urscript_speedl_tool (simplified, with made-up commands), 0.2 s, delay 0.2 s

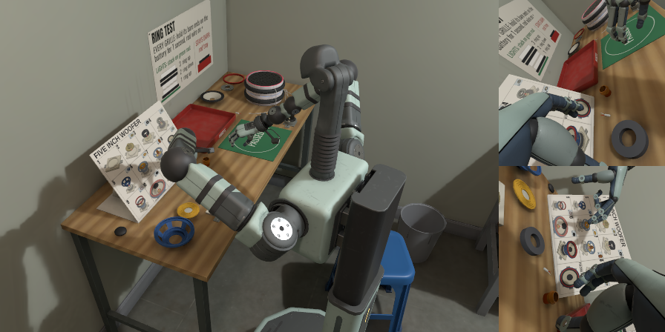R -35 937 1366, -32 91 28, -93 -25 -26, 38, tips 13 14 104, 20 65 106, 5 65 106, -8 34 56. L -196 915 1210, 7 99 8, 15 7 -99, 81, tips 13 11 103, 20 -89 104, 6 -89 105, -8 -33 56. Base. Camera 1089, 0 61 79, 100 -1 0

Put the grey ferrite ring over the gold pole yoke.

right: speedl(in_tool([0.000, 0.000, 0.000, 0.00, 0.00, 0.00]), a=5)
right: rq_move(135)
right: set_thumb([0.000, 0.000, 0.000])
right: set_index([0.000, 0.000, 0.000])
right: set_middle([0.000, 0.000, 0.000])
right: set_ring([0.000, 0.000, 0.000])
left: speedl(in_tool([0.009, -0.049, 0.113, 0.03, -0.40, 0.55]), a=5)
left: rq_move(0)
left: set_thumb([0.000, 0.000, 0.000])
left: set_index([0.000, 0.000, 0.000])
left: set_middle([0.000, 0.000, 0.000])
left: set_ring([0.000, 0.000, 0.000])
set_base([0.000, 0.000, 0.00])
